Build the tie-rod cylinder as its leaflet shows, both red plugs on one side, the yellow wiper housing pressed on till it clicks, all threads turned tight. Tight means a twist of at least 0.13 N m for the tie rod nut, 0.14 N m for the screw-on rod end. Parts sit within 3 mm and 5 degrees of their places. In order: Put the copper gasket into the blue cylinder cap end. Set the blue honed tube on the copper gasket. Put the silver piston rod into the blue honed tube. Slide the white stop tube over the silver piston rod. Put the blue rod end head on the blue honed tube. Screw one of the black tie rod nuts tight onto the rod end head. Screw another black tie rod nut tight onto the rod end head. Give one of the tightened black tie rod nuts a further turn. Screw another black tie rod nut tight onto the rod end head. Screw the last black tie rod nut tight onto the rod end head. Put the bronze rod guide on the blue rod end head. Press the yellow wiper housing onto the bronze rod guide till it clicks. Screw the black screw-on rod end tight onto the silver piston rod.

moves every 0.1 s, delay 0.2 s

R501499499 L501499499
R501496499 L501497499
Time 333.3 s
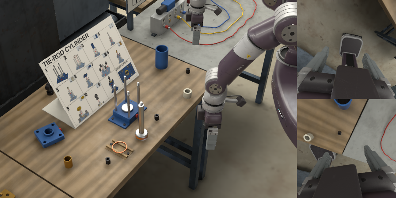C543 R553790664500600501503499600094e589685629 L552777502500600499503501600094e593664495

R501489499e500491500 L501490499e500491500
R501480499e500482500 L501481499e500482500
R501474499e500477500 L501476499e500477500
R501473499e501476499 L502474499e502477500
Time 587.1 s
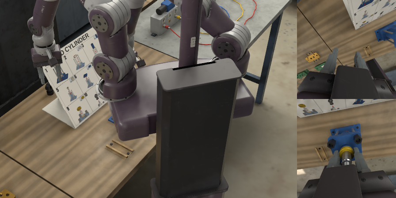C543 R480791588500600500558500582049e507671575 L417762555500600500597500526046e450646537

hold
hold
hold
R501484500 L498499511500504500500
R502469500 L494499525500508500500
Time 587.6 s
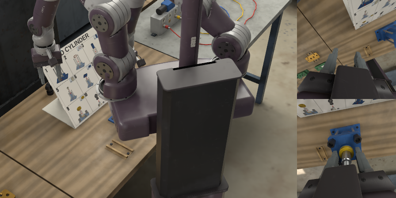C543 R480790588500600500558500582048e508671575 L417762555500600500597500526046e450646537

R506461501500501500500 L489500539500512500500
R514462504500503500500 L486501550500515500500
R531473510500507500500 L484501556501517500500
R547486515500510499500 L484500557501517500500
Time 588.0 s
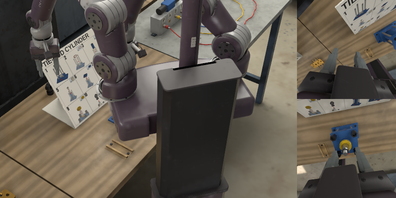C543 R482778588499600500559500581048e513663573 L413762567500600499599500513046e447648542

R557493518500513499500 L484500558501517501500
R561494519500514500500 L484501558501518501500
R563495518500514499500 L484504556501517500500
R563495518500515499500 L484509553502516500500
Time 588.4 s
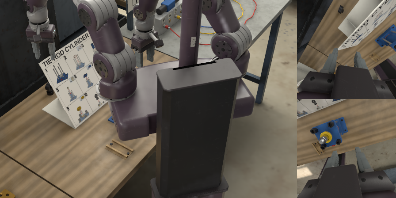C543 R502772595499600500571501571048e525653576 L405763592500600499599500487046e442656556

R562495518500515499500 L487525544502514501500
R562495518500514499500 L491541533501510501500
R563495518500514499500 L494551524501507501500
R562495519500515498500 L495552517502506501500
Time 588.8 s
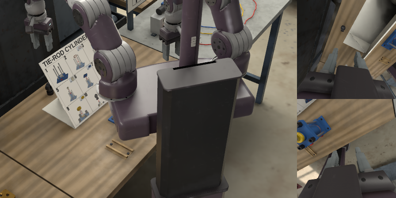C543 R528770604499600500584501554048e541648582 L399771613501600499594499466046e436669570

R561496518500514498500 L497546511502504501500
R557496517501513498500 L499539506
R545497512501510498500 L500536502501501501500
R532498508500507499500 L500535500
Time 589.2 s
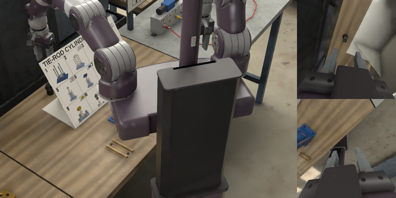C543 R553768612499600499593502536048e558647587 L396792620500600499591499459046e431688578

R517498504500504499500 L500534499
L500533499
L500530498
L501524498
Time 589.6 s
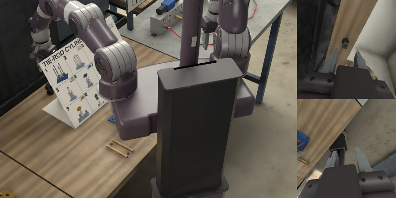C543 R565768615499600499596501527048e566647588 L396807620500600499591500459046e429701581

L501513499
hold
hold
hold
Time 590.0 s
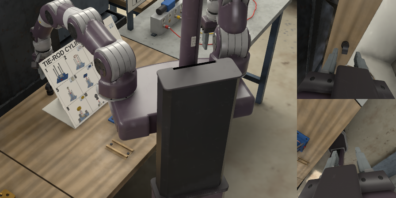C543 R564768615500600500596500527048e566646588 L396815620500600499591500459046e428710582

hold
hold
L498508497500499500500
L496516496
L497519496500499500500
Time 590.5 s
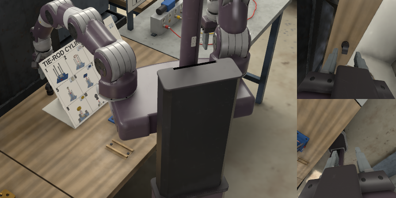C543 R564768615500600500596500527048e566646588 L396815620500600500591500459046e428709582

L499518498
L500517499
L501515499
L501508499
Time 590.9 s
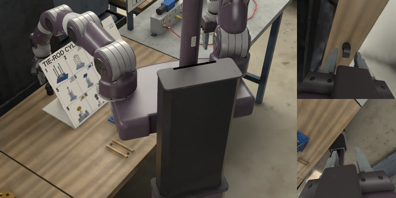C543 R564768615500600500596500527048e566646588 L395823619500600499592500460046e427717581

hold
hold
L501499499501500500460
L501499499500500500460
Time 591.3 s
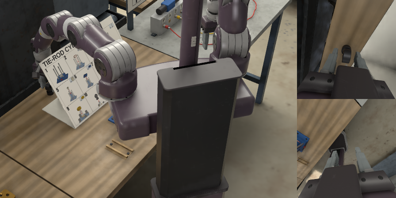C543 R564768615500600500596500527048e566646588 L395828619500600500592500460046e427722581

L500499499500500500475
hold
hold
hold
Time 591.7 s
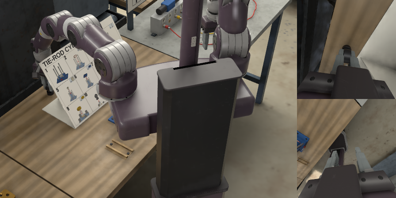C543 R564768615500600500596500527048e566646588 L395828619500600500592500460018e427722581

L501484499
L501469499
L500456500
L501451499
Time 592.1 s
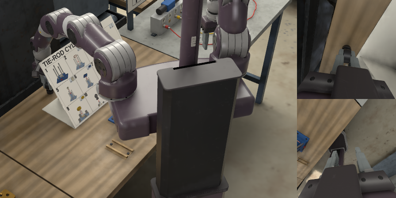C543 R564768615500600500596500527048e566647588 L395824619500600500592500460018e427719581

L501448499
L501448499
L503448499
L506447498500499499500
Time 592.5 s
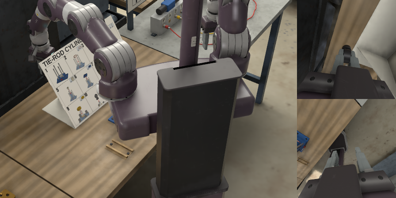C543 R564768615500600500596500527048e566646588 L395804619500600500592501460018e428701580

L511444496500497499500
L517441493499496500500
L521439492499496500500
L524441490499495499500
